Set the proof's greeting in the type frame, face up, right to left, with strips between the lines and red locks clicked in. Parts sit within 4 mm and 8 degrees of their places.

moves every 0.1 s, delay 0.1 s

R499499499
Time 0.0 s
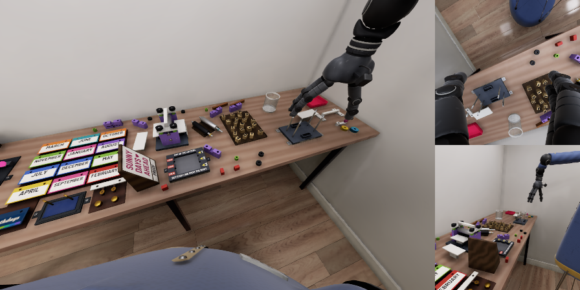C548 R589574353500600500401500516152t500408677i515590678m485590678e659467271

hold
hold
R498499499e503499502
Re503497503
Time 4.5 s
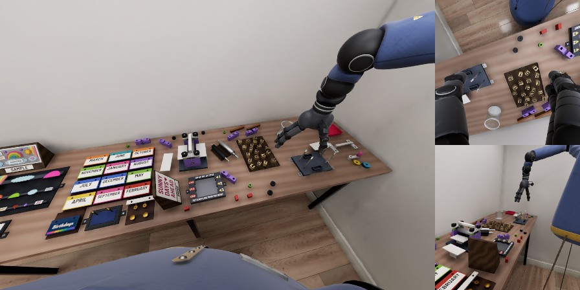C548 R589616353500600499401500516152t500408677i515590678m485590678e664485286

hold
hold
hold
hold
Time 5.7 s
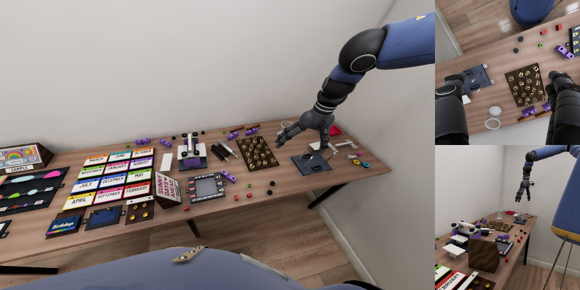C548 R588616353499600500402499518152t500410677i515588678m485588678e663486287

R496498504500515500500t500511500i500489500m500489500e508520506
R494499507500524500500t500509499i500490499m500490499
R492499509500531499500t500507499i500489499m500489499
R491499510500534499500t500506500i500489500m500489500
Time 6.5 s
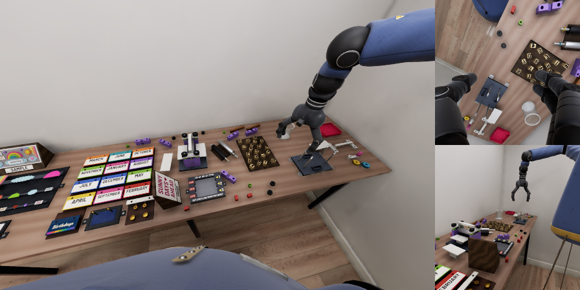C548 R584617361500600499446501584106t500431677i515560678m485560678e661492296

R493499509501530500500t500509500i500488499m500488499e497505508
R494499506500522500500t500509500i500488494m500488494
R496498502500513500500t500509500i500488488m500488488
R498498500t500509500i500487484m500487484
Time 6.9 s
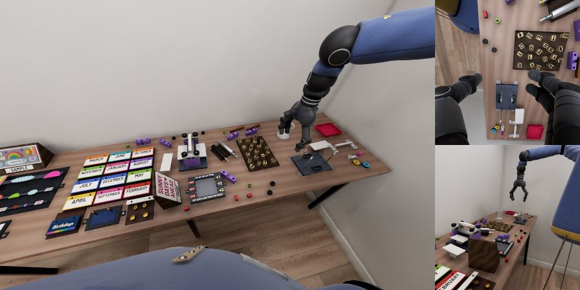C548 R581617364500600499483501599079t500442677i515544674m485544674e660493299

Rt500510498i500489488m500489488
R498499499500500500500t500512491i500490494m500490494
Rt500512486i500491498m500491498
Rt500512485i500488500m500488500
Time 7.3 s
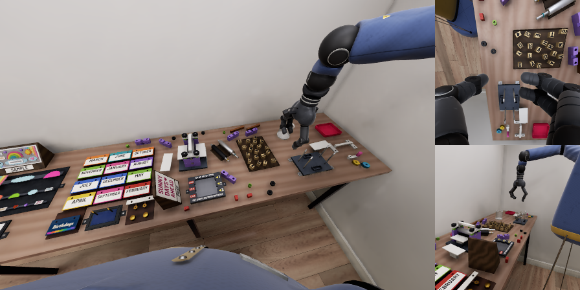C548 R581617364500600500486500599050t500456671i515529660m485529660e659493300

Rt500511490i500495500m500495500
R499498499t500508496i500495500m500495500
R498497499t500506499
R497497499t500505500
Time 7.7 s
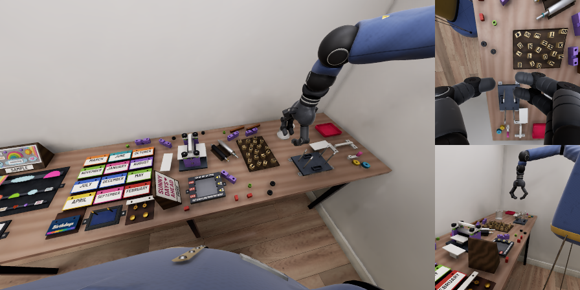C548 R581616364500600500486500599029t500469659i515521660m485521660e660493299

Rt500507500
Rt500506500i500499500m500499500
Rt500505500
Rt500501499i500498499m500498499
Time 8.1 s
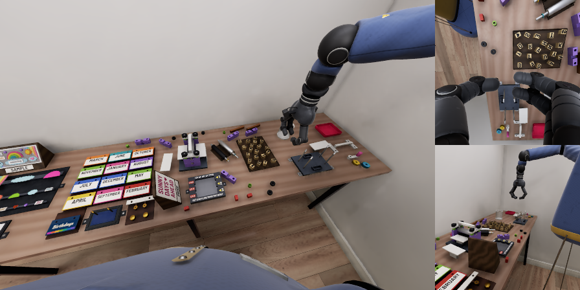C548 R581616364500600500486500599020t500477659i515519660m485519660e659493300

Rt500502500i500499500m500500501
Rt500502499i500498499m500498499
Rt500502500i500501500m500501500
hold
Ri500501501
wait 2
R495501502500497499500
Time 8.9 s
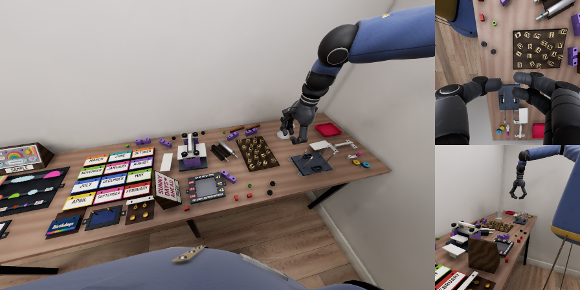C548 R581616364500600500486500599017t500480658i515519660m485519660e659493300

R491505507500493499500
R486513516500488500500
R481522523501482500500
R476529529501477500500e476512534
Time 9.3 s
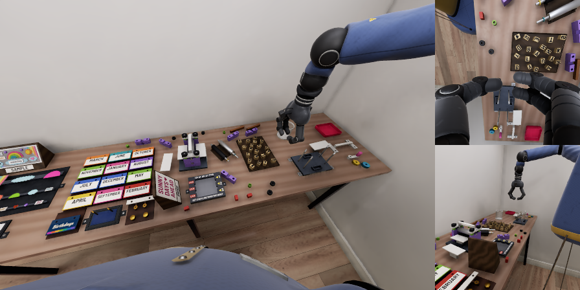C548 R577621370500600499472501596017t500480658i515519660m485519660e653495309

R472534534500472500500e469513539
R471535536500470500500e467517540
R470536537501470500500e466519539
R470536537501470501500e464520538
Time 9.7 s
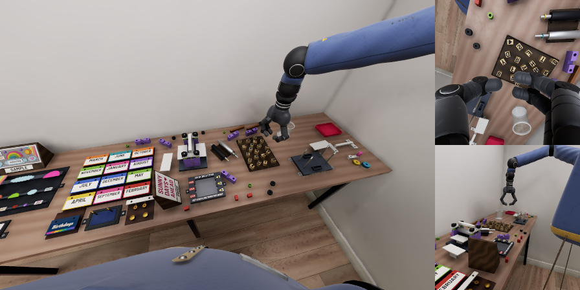C548 R565636385501600499434501575017t500480658i515519660m485519660e637501327

R470536536501470501500e462521536
R470537537502469500500e459523535
R470536537502470500500e460526532
R470535537501470500500e471543529
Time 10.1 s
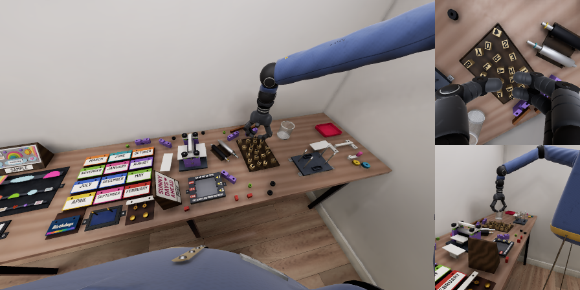C548 R552653402501600499407501538017t500480658i515519660m485519660e618510342

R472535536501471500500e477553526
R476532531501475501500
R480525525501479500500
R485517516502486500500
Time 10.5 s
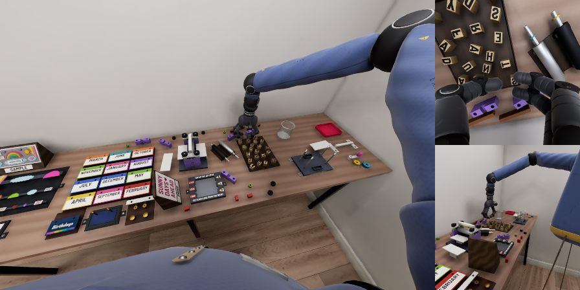C548 R541668416500600499400500498017t500480658i515519660m485519660e605526351

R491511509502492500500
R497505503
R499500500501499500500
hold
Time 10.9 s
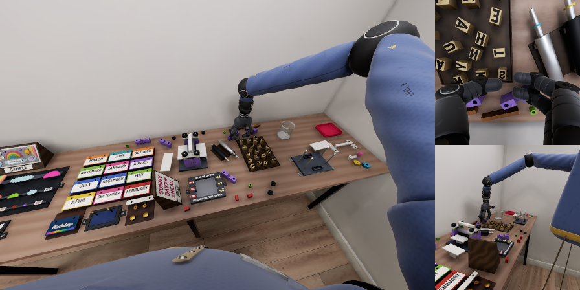C548 R538673420500600500401500487017t500480658i515519660m485519660e603528353

hold
R502502499500505500500
R506505498500510500500
R511509497500515500500
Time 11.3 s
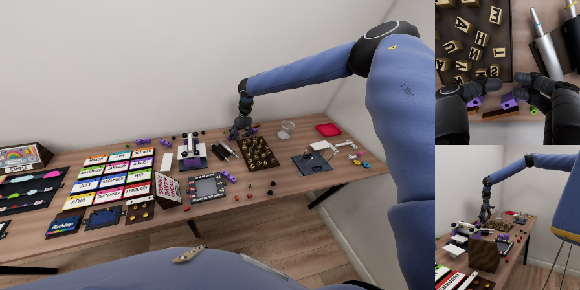C548 R539674420500600500400500491017t500480658i515519660m485519660e604530353

R513511497500518500500e512516498
R512512497500517500500e508514499
R510510498500515500500e508516499
R505509498500509500500e504513500
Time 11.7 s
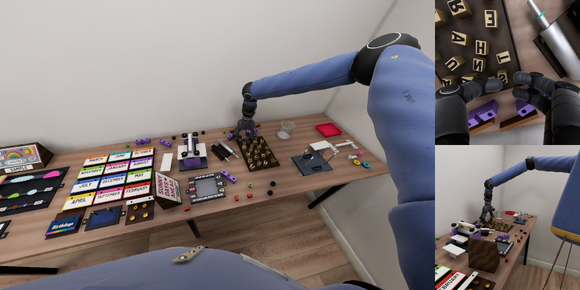C548 R544679420500600500401500516017t500480658i515519660m485519660e609536352

R501508499e498510502
R498507500
R498506499
R499503499
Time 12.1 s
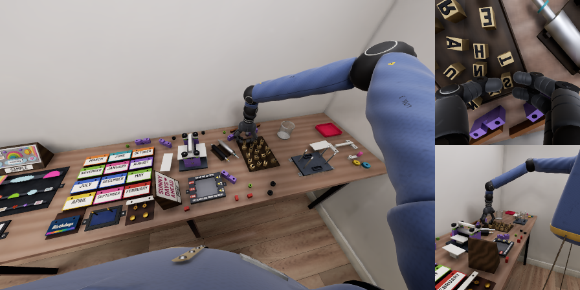C548 R545683420500600500402500522016t500481657i515519660m485520660e609538352

Rt500498503
Rm500499500
Rt500497504
hold
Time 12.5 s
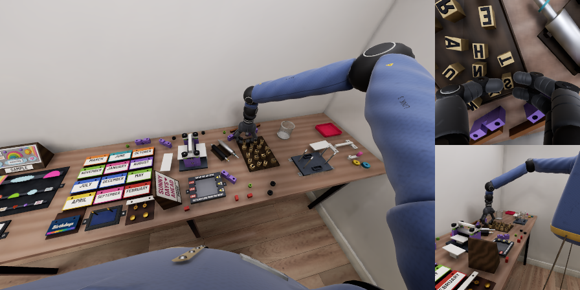C548 R545683420500600500402500522016t500481657i515519660m485520660e609538353

R499498499t500496504
R499495499t500496504
R500496498t500496504
R501498498
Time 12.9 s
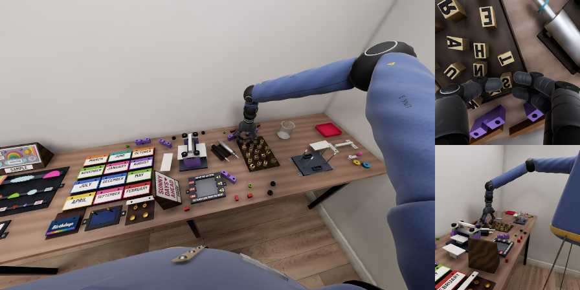C548 R546682420500600500402500522018t500478660i515519660m485519660e610538352

R500500498t500499501
R499502499
R498504499
R498505499t500501500
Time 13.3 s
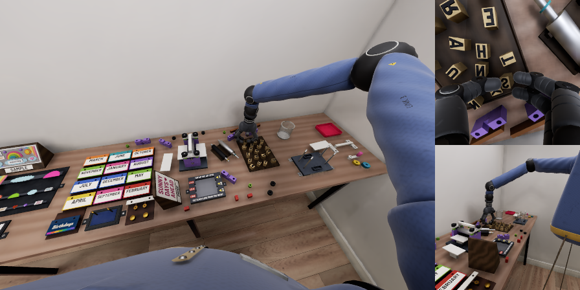C548 R546683420500600500402500522018t500478659i515519660m485519660e610538352

hold
R498504499
hold
Rt500498503
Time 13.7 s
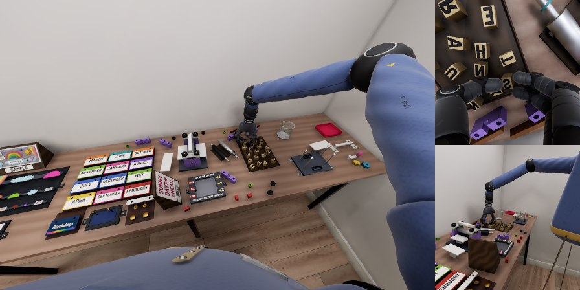C548 R546683420500600500402500522016t500481657i515519660m485519660e610539353

R498503498501500500500i500498500
Rt500502502i500495500
R499503498500500500500i500495500
Rt500502502i500495500
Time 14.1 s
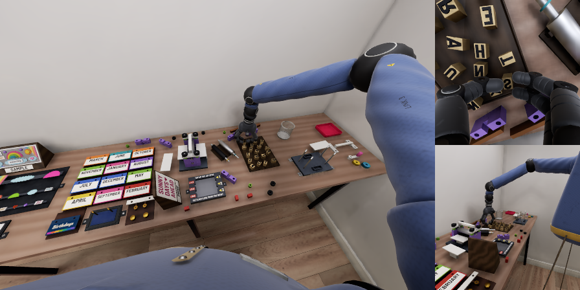C548 R546683420500600500402500522011t500484657i515516661m485520660e610539353

Rt500501502i500499499
hold
Rt500500502
Rt500501502i500501500
hold
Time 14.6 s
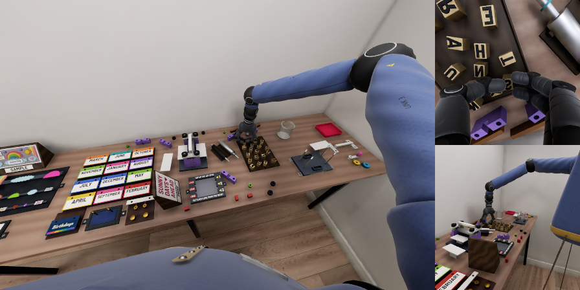C548 R546683420500600500402500522008t500486656i515515660m485520660e610539352

hold
Rt500501503
hold
Rm500499500
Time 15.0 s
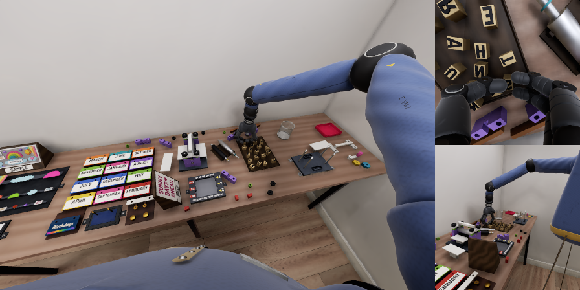C548 R546683420500600500402500522006t500489656i515515660m485520660e610539352

Rt500501502
hold
hold
Rt500501502
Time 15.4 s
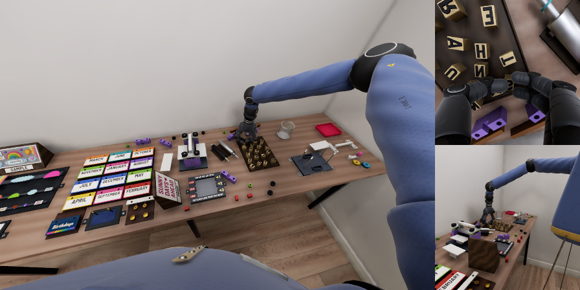C548 R546683420500600500402500522005t500490656i515515660m485520660e610539352

hold
hold
Rt500501502
Rt500497501i500499500m500498499
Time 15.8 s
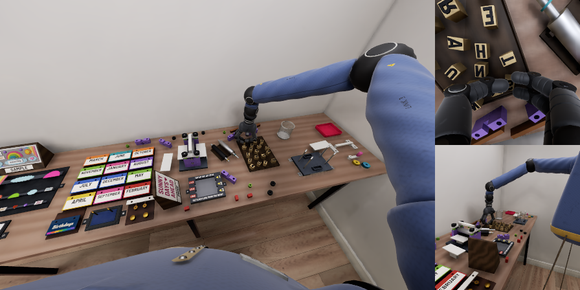C548 R546683420500600500402500522004t500491657i515515660m485521660e610539352

Rt500498500i500498499m500497498
hold
hold
Rm500498500
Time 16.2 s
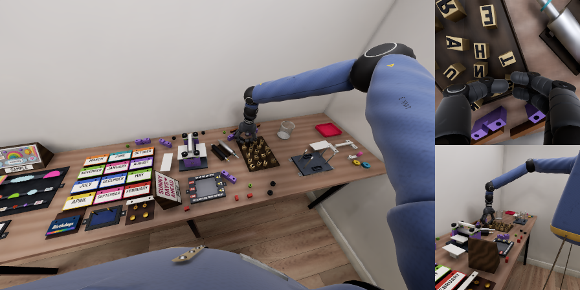C548 R546684420500600500402500522004t500490655i515513659m485520659e610539352

Rt500500502
hold
R499499499
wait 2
Ri500499500m500498499
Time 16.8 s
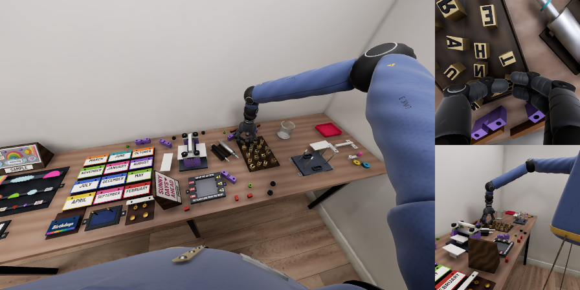C548 R546683420500600500402500522003t500490656i515513659m485519660e610539352

hold
R499498499
hold
Rm500498499
Rt500501500
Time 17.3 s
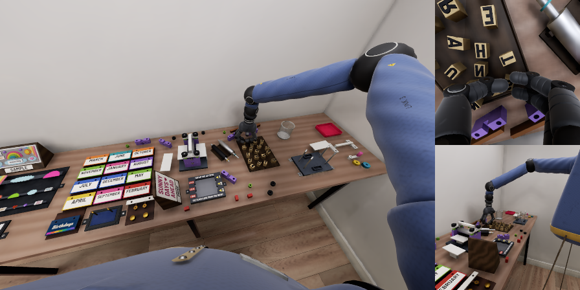C548 R546683420500600500402500522003t500490657i515513659m485518659e610538352

Rt500500501
Rt500496501i500502500m500499500
Rt500491502i500505501m500501501
Rt500489502i500506501
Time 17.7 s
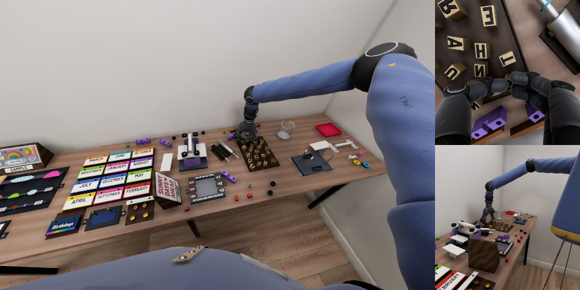C548 R546683420500600500402500522006t500488657i515514659m485518659e610538352

Rt500490502i500505501
Rt500493502
Rt500495501
Rt500497501
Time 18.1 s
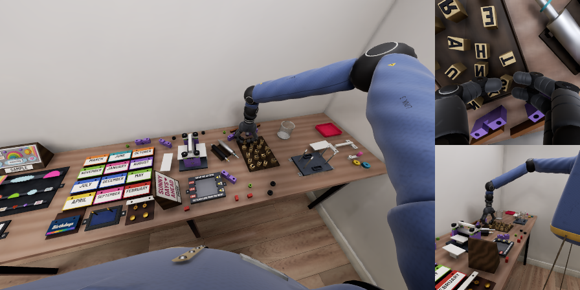C548 R546683420500600500402500522018t500478658i515519660m485519660e610538352

R498501499t500498501
R498503499
R498504499t500500502
Rt500501502
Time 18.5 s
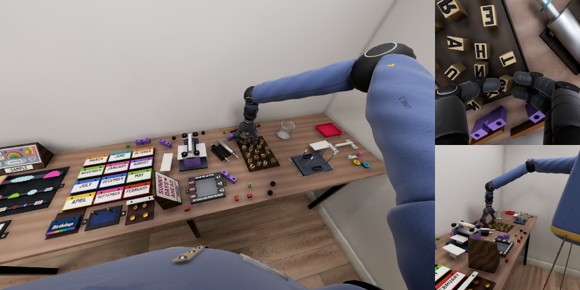C548 R546683420500600500402500522020t500477658i515519660m485519660e610539353

R497503499
Rt500502502
Rt500502503
hold
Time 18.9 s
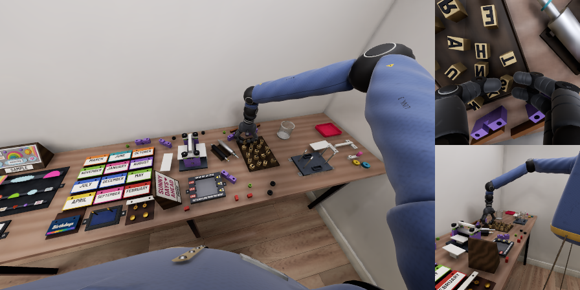C548 R546683420500600500402500522016t500480657i515519660m485519660e609539353

Rt500503502i500495500m500495500
Rt500502502
Rt500501502i500495500m500495500
Rt500500503i500495500m500499500
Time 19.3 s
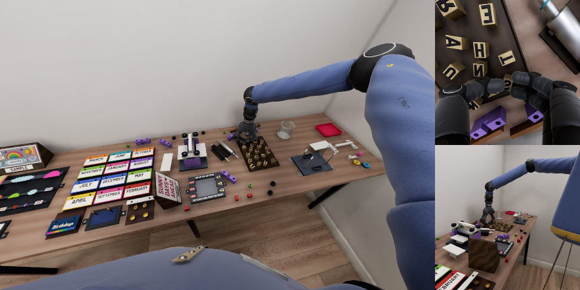C548 R546683420500600500402500522008t500485656i515515660m485516661e609539352

R499503497t500500503i500495500
Rt500500503i500495500m500500499
Rt500500503i500495500
Rt500501503
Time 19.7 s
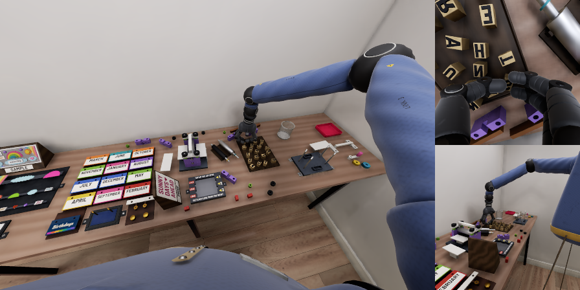C548 R546684420500600500402500522003t500488656i515509660m485517661e610539353

hold
Rt500501503
Rm500499499
Rt500501503
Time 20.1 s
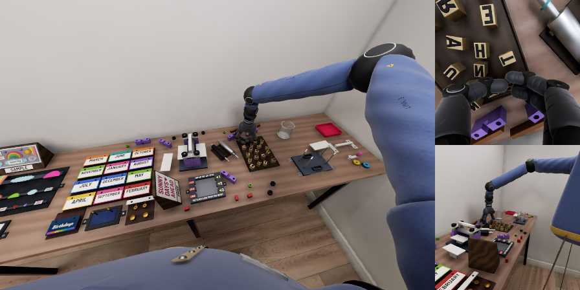C548 R546683420500600500402500522000t500490656i515507660m485518661e610539353

hold
Rt500501503
Rt500498503m500499499
Rt500497502i500498499m500497499
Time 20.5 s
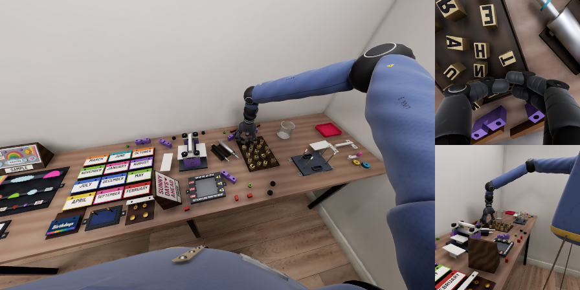C548 R546683420500600500402500522000t500491656i515506660m485519661e610539353

Rt500498501i500497498m500496498
Rt500499501
R499501498
R499495498
R498486498
R498474498m500498499
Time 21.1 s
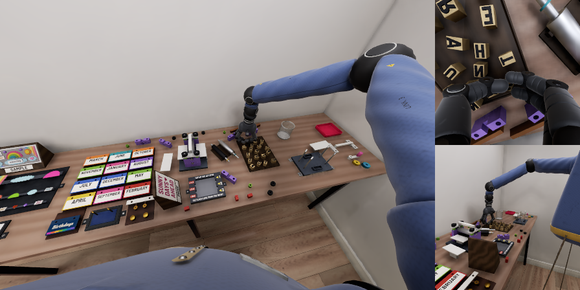C548 R546682420500600500402500522000t500490656i515505659m485516659e610538352

R495467494500499500500e501480497
R488472485500497500500m500499500
R489486487t500501500
Rm500499500
